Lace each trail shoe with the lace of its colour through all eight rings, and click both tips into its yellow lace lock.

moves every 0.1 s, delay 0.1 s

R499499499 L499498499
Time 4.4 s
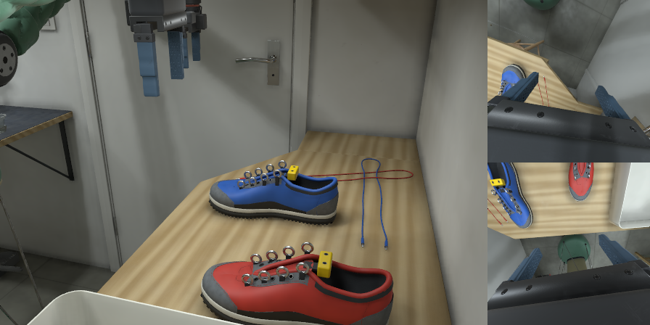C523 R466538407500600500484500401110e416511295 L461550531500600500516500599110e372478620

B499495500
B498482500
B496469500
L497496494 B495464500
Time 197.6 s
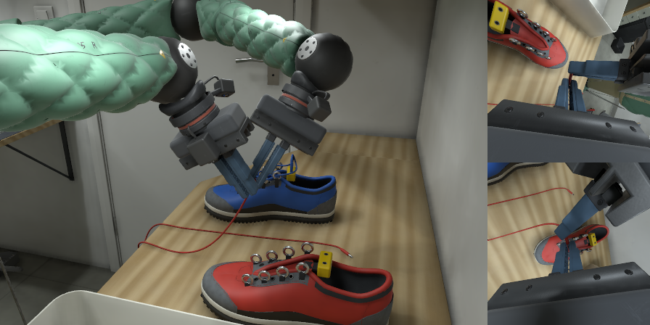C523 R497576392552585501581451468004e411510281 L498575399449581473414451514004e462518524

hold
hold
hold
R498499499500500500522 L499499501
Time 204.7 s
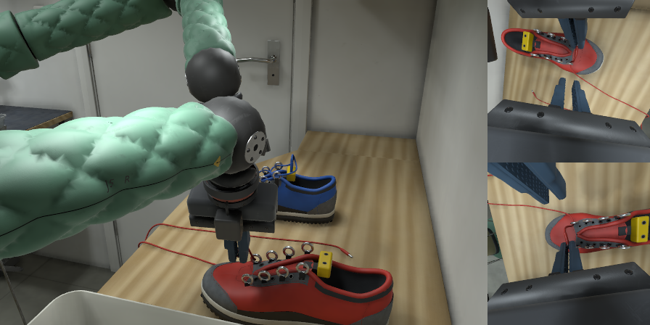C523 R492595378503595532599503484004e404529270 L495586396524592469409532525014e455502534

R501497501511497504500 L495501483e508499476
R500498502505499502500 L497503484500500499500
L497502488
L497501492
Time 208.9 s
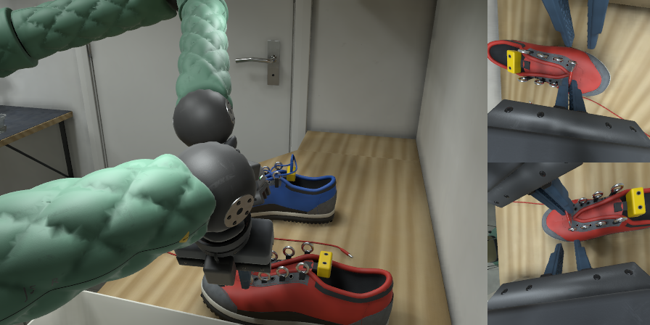C523 R491597367508588547599500483014e391538259 L497599384529593479410534526004e461502513

R503506507 L500503497492502502500
R503506507 L500503496494502501500
R502506506 L499502495496502501500
R503505505 L498502493
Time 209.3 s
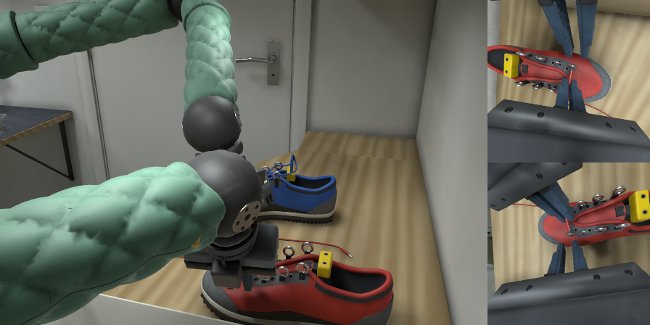C523 R493600370508588547599500483014e394539261 L497601382526591468410534525004e462508518

R503505504 L497501493499500500500
R502504503 L498501493
R501503503 L498500495
R501501503 L498499497
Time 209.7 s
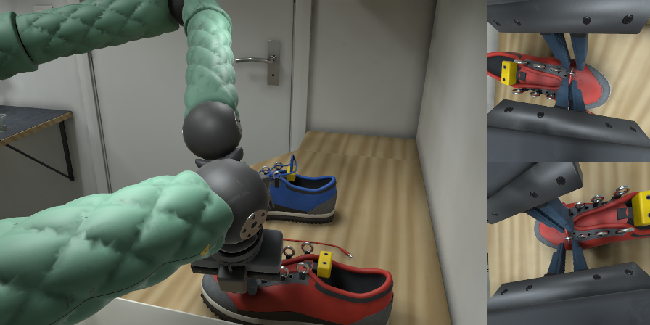C523 R494603371508588547599500483014e396541262 L497603379525591466410534525004e463510516

hold
L499499500
R500500502500500500486
hold
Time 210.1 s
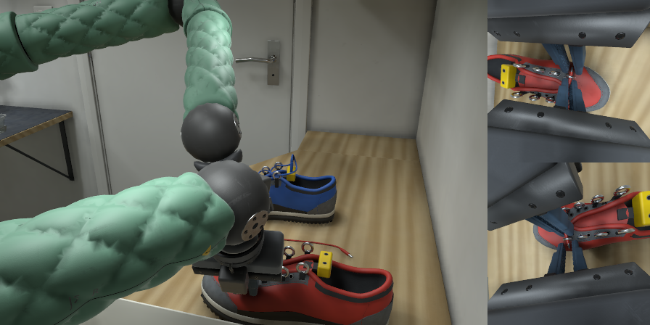C523 R494604372508588546599500483014e396541262 L497603378525591466410534525004e463510515

hold
hold
L499498501499500500510
hold
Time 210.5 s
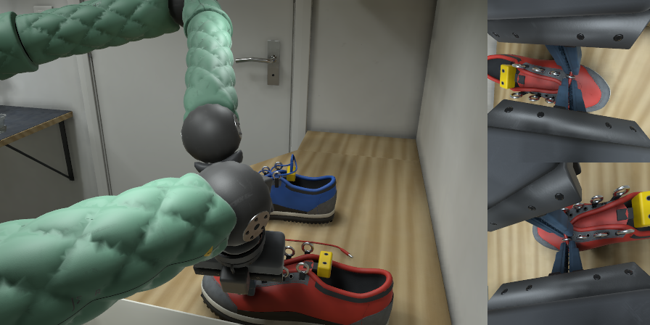C523 R495604372508588547599500483004e396541263 L497603378525591467410534526004e463510514

hold
L499498501500500500500
R499499501 L499498501
R498499500499501500500 L498496502
R498499498497501500500 L497493503
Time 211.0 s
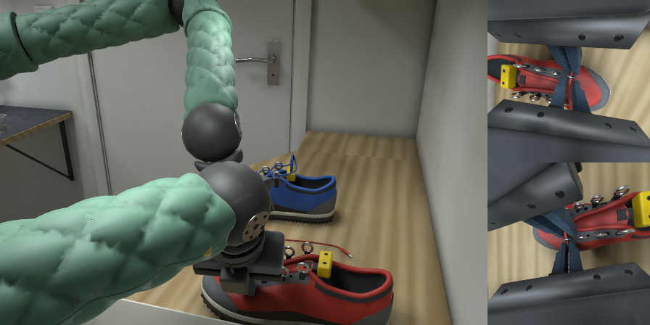C523 R495604372508588547599500483004e396541263 L497603378525591466410534525014e463510515

R498498495494502501500 L497489506
R498498494491504502500e509488507 L497487509500500500522e498495504
R497498494489504502500 L498488513e498498506
R497497495489504502500 L500490515e498501510
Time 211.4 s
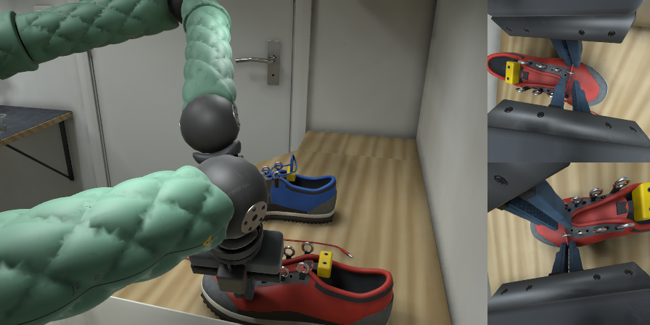C523 R494604370508592539598500479004e397538263 L496599380525591466410534525018e462508517

R498497497493503501500 L500493513
R499498499496501501500 L500495508
R498499499 L499497504
L499498502
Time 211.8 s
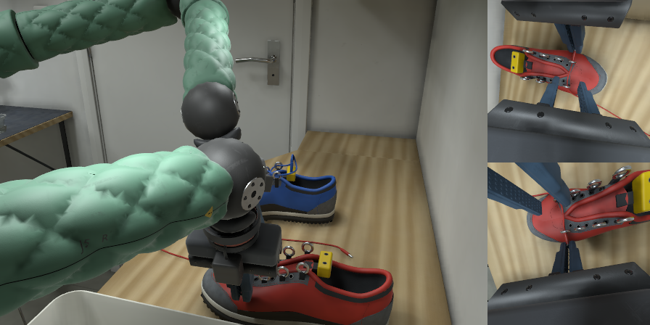C523 R493604368507596528597500475004e399533265 L496596385525591466410534525036e460506522

hold
hold
hold
hold
R499498502 L499499502
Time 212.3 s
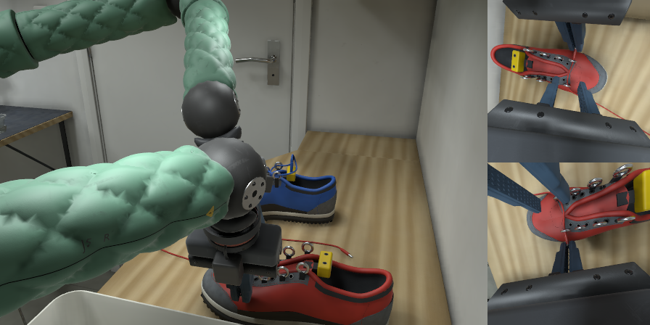C523 R493603368507596528597500476004e399533265 L496596385525591466410534525036e460506522

hold
hold
hold
R498498498497501500500 L500497504
R497497495493503501500 L501496507
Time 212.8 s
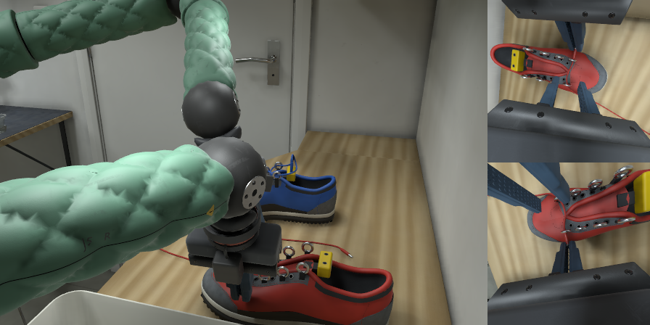C523 R493603368507596528597500476004e399533265 L496596386525591466410534525036e460506523

R496495493489504503500 L501496509
R495493490487504504500 L501496509
R494493488488504503500 L501497506
R494493488490504503500 L500498503
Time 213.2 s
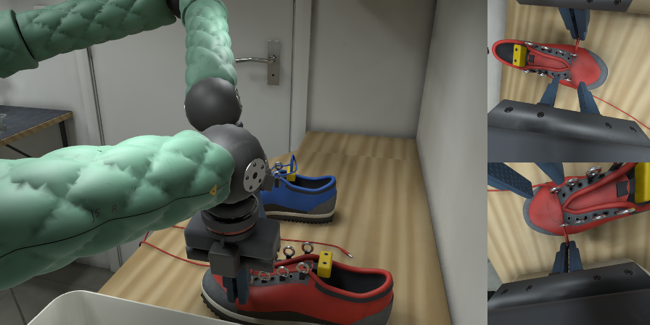C523 R492602364504599514596500471004e402528267 L497595389525591466410534525036e459506526

R495495491493503502500
R497496495496501501500
R498497498
hold
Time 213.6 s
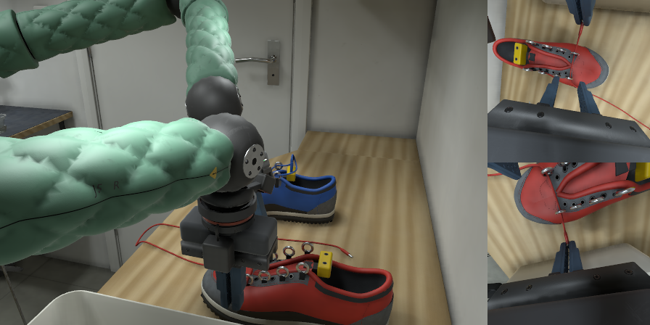C523 R490601360501600503594500467004e402525268 L497595389525591466410534526036e459506526

hold
hold
R500494501499499498500 L500496507499500502500
R501488501499497495500e502494503 L502493514498500504500
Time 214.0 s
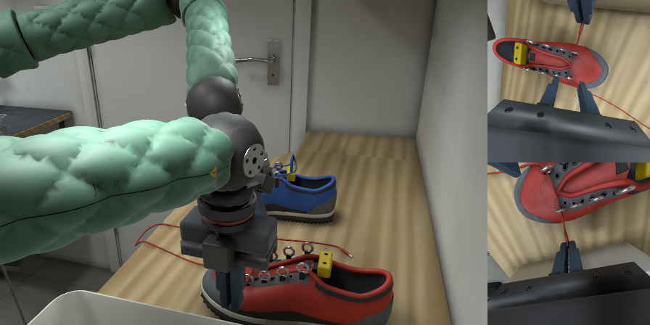C523 R490600360501600503594500467004e402524268 L497595389525591466410534525036e459506526

R501480502498495491500 L505490524497501508500
R502472503496494488500 L508489531496501511500
R503464508496494485500 L513489535496500512500e494520527
R505459515496495485500 L517490534496500512500e495520522
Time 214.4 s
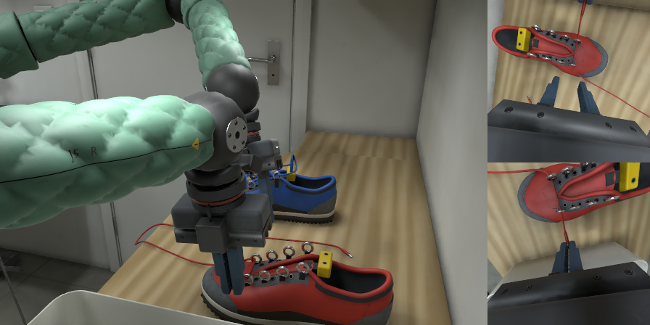C523 R491593360513599500596487474004e400520267 L500592398514592462406525525036e456510537

R508461524496497487500 L520491533495501513500e496523519
R512469533497499491500 L520493533495501513478
R515481542499499496500 L518493530496501511500
R518492546501499498500e534497536 L514494524497500509500
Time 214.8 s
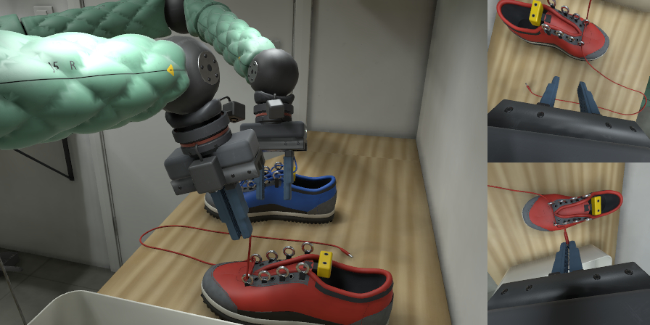C523 R495577370532595495592468480004e403512271 L509588413496590457403508525036e453517548

R518505546504500499500e533506534 L508495514498500505500
R517515542507500500500e528517527 L502498504
R514524536510500499500e523527520 L498499495500500500500
R511528528511500498500e516532512 L496503489
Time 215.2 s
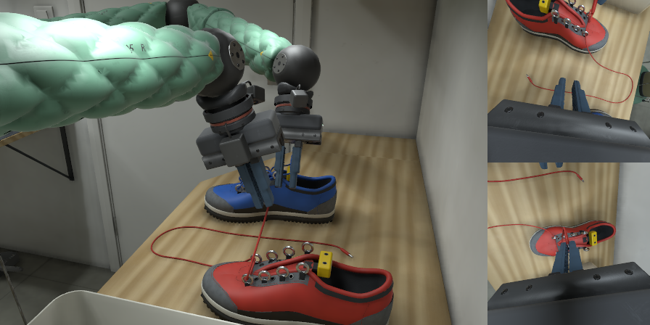C523 R503579389533595500592468478004e415512284 L513587420488588454403500525014e452521551

R508529520511499496500e509532504 L495505484
R506526514509498495500 L494507481
R503518508506498496500 L495504484
R500510505504499498500 L496502491
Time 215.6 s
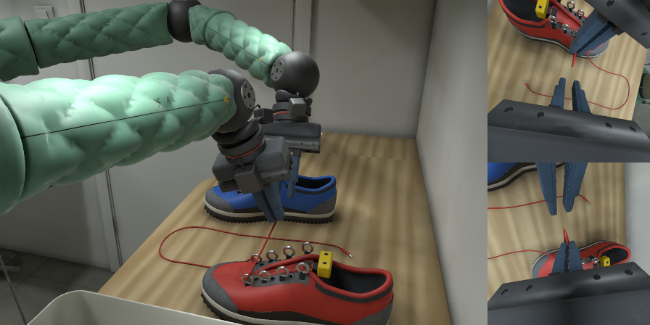C523 R508592399537592514591467475004e419523286 L512590414488588454403500525014e454522547

R499504502 L497500496
R499500501500500499500
R499498500
hold
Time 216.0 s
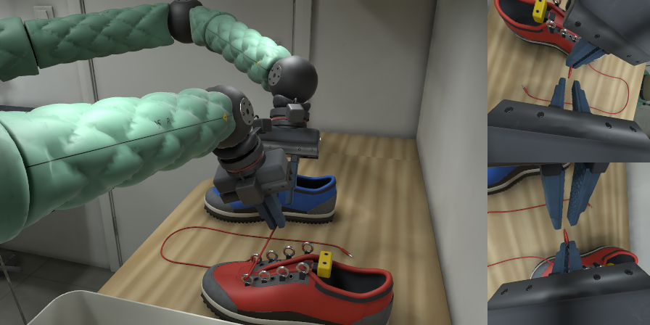C523 R509595401539590518591466475004e419526286 L511591411488588454403500525014e455522546

hold
hold
R499498498 L499498499
R499498497 L499498498
hold
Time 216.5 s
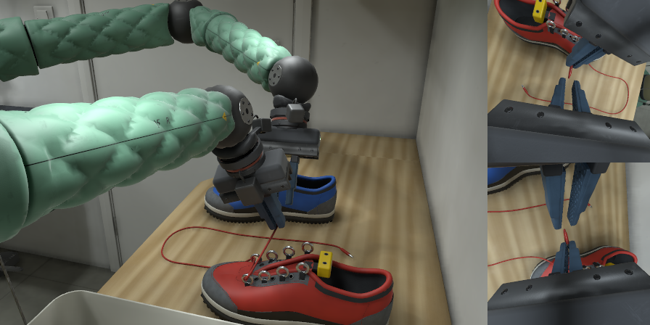C523 R509595401539590517590466475004e419526286 L511591411488588454403500525014e455522546

hold
R499499500
hold
L499500499
L498503496
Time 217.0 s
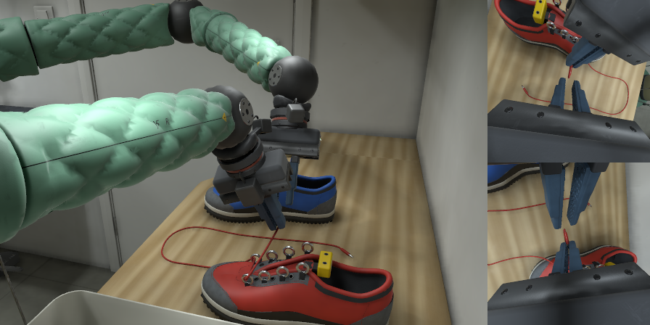C523 R509595400539590517590466475004e419526285 L511591411488588454403500525014e455522545

L497506492501501500500
L497508490
L497508490
L498504494
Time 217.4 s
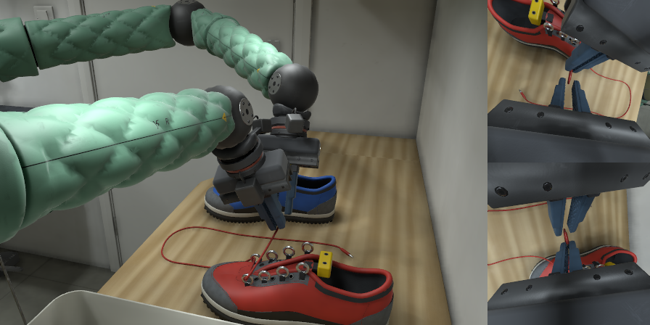C523 R509595400539590517590466475004e419526285 L510594407488588455403500526014e457523543

hold
hold
L499498500500500500486
L499499500
hold
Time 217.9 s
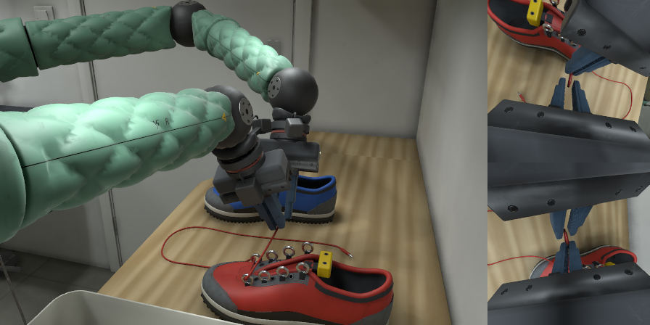C523 R509595400539590517590466475004e419526285 L510595406488588455403500526014e457524542

hold
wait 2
R499498500500500500510
hold
hold
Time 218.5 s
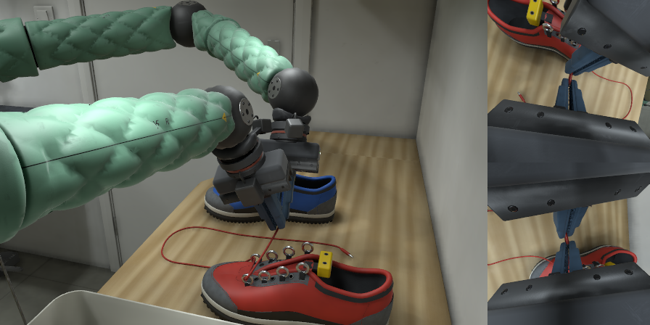C523 R509595400539590517591466475004e419526285 L510595407488588455403500526004e457524542

hold
R498498498500500500522
R497497493
R494496485499501500500 L499500497499500500500
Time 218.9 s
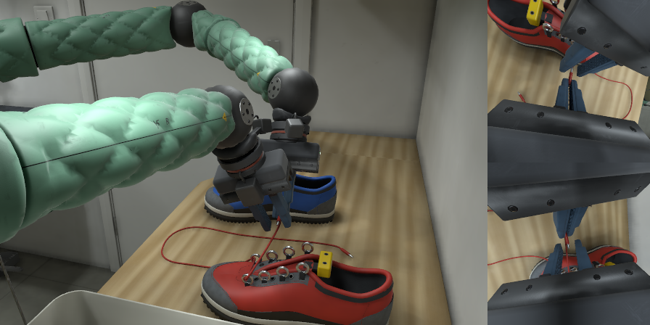C523 R508595400539590517591466475035e419526285 L510595407488588455403500526004e457524542

R491496477497501501500e492496491 L498502493498500500500
R489495473496501501500 L497505488497501501500e506511488
R488495469496502501500 L496507483495502501500
R488496470496502501500 L495508481494502501500
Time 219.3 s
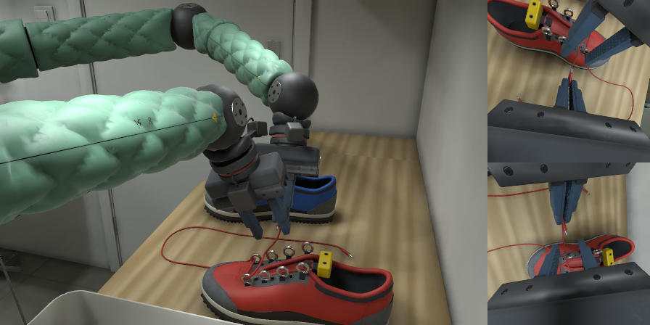C523 R505593391538591514590466475036e414524280 L510597404487587452404500526004e458526540

R489497473497501501500 L495508482495501501500
R491496479497501501500 L496505486497500501500
R494497487 L497503492
R497498495 L498500497
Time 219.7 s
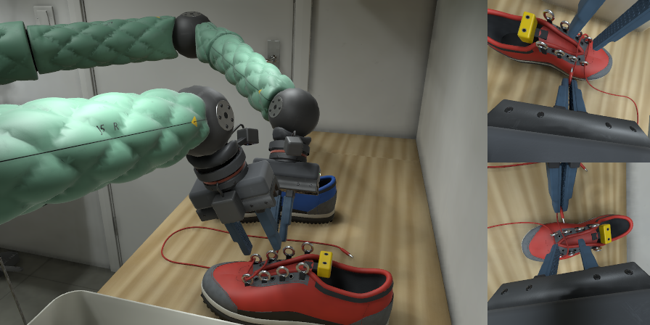C523 R501592379537592508590466474036e407523273 L508601396484583447404500528004e460531537

hold
hold
hold
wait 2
R499498502 L499499501
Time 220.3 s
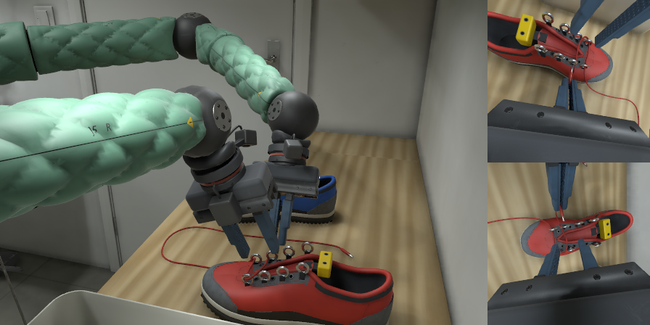C523 R500592378537593508590466474036e406523272 L508601395484583447404500528004e460531536

hold
hold
L499498501
hold
R499499500500500500474
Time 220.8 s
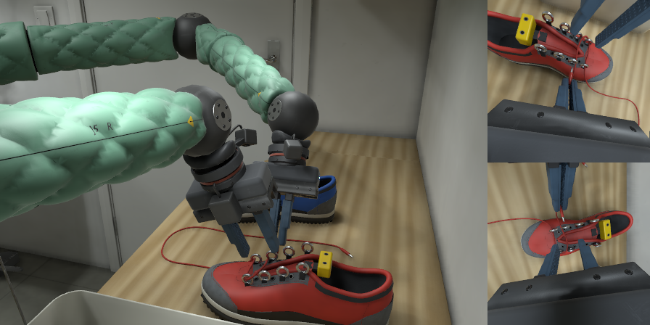C523 R500592378537593508590466474036e406523272 L508601395484583447404500528004e460531536

R500500502
R501502504
R504505506
R506507507
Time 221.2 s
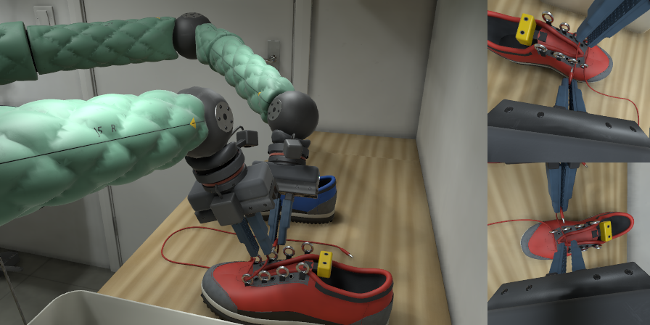C523 R501593379537593508590466474010e407523273 L508601395484583447404500528004e460531536

R506508507 L499499500
R505508505e510505510 L499499498
R504509503 L498499496
R502508502 L498498495
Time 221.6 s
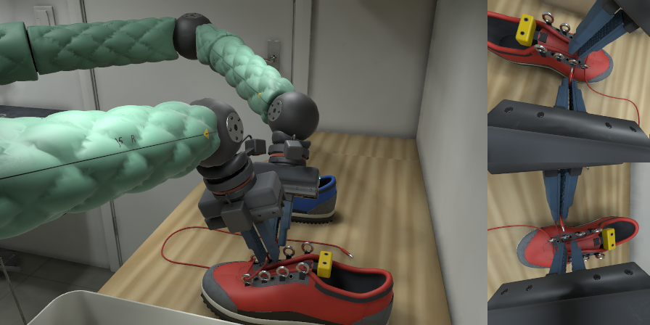C523 R504597381537593508591466474010e410524276 L508601395484583447404500528004e460531536

R500506501 L497498494
R499503501 L497498493
R498501502 L496498492
L497498492
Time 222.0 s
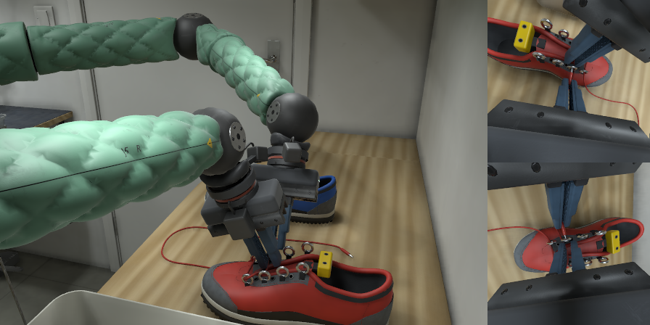C523 R505600382537593508590466474010e411526277 L507601392484583447404500528004e461531534

L497498493
L497499494
L498499496
hold
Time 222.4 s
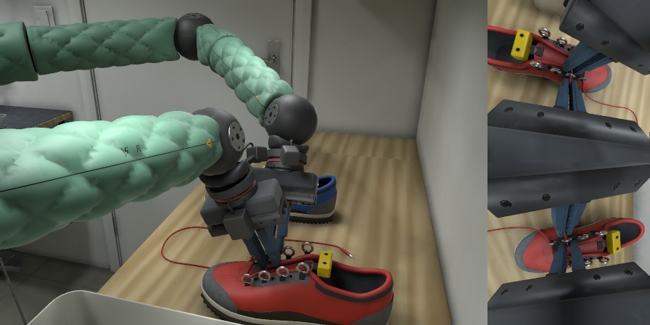C523 R504600382537593508590466474010e411526277 L506601389484583447404500528004e461531532

L499498500
R499499501500500500490
hold
hold
hold
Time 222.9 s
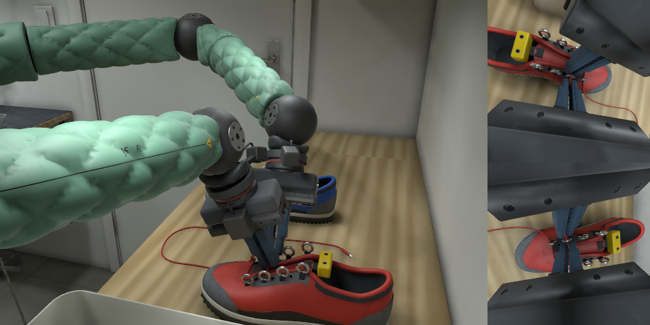C523 R504600382537593508590466474005e411526277 L506601389484583447404500528004e462531531

L499498500500499500510
hold
hold
hold
R499499500499500500500 L499498502
